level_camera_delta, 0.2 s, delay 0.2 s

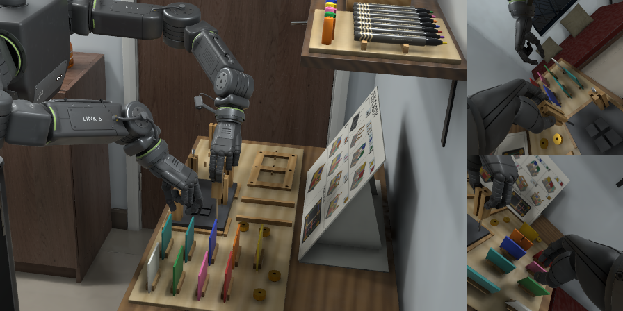R -76 707 1201, 0 100 0, 99 0 -14, 18, tips 13 24 105, 20 55 106, 5 55 105, -8 34 56, -18 32 50. L -6 721 1366, -2 100 -1, 13 1 99, 16, tips 13 -25 104, 20 -54 105, 5 -54 105, -9 -36 47, -18 -35 43. Base. Camera 868, 2 44 90, 100 -4 0

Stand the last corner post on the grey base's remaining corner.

R500500500500500500501t500500500i500500500m500500500r500500500l500500500 L500567499500499499485t501487496i499506498m500506498r500500500l501501500 B500500500
